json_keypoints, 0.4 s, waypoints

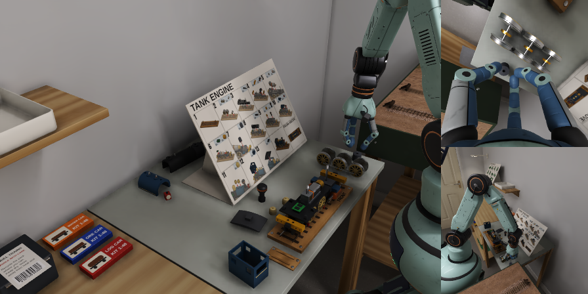R 167 -292 69, 5 12 -99, 94 -35 0, 17, tips 0 -33 147, 8 4 147, -7 4 147. Base. Camera 242 879 744, 24 -82 -52, -96 -26 -3
{"arm": {"points": [161.3, -305.6, 188.3, 149.4, -285.1, 69.2, 184.5, -298.0, 69.3], "thumb": [0.0, -33.4, 147.0], "index": [7.6, 3.5, 147.0], "middle": [-7.3, 3.7, 147.1]}, "base": [0.0, 0.0, 0.000]}

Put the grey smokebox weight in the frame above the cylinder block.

{"arm": {"points": [162.9, -307.4, 169.2, 145.1, -304.6, 49.2, 180.7, -309.7, 49.2], "thumb": [0.0, -33.5, 147.0], "index": [7.0, 3.5, 146.8], "middle": [-6.6, 3.7, 146.9]}, "base": [0.2, 0.0, 0.000]}
